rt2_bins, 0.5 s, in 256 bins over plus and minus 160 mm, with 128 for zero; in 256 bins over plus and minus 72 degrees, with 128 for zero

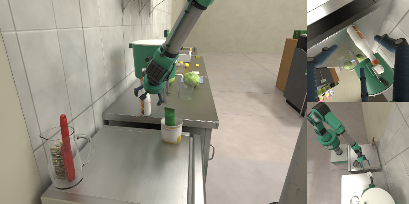R 651 631 159, 74 27 -62, -37 93 -3, 128. Camera -356 419 522, 91 18 -37, 19 -98 -1

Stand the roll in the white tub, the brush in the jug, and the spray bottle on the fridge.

0 165 141 98 128 128 127 0
